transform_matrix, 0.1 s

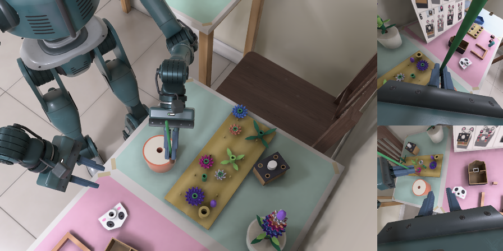R 549 -142 225, 34 51 -79, 63 -75 -21, 30. L 575 44 163, 62 -49 -61, -62 -78 0, 6. Camera 942 -131 1041, -41 26 -88, 56 83 -2
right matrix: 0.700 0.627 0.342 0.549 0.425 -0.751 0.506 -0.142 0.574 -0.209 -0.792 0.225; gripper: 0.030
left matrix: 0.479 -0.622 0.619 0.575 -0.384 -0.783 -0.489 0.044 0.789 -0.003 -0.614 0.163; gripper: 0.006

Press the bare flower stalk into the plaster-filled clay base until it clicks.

right matrix: 0.700 0.626 0.343 0.549 0.425 -0.751 0.505 -0.142 0.574 -0.208 -0.792 0.225
left matrix: 0.478 -0.637 0.605 0.531 -0.391 -0.771 -0.503 0.042 0.787 0.003 -0.617 0.148; gripper: 0.000
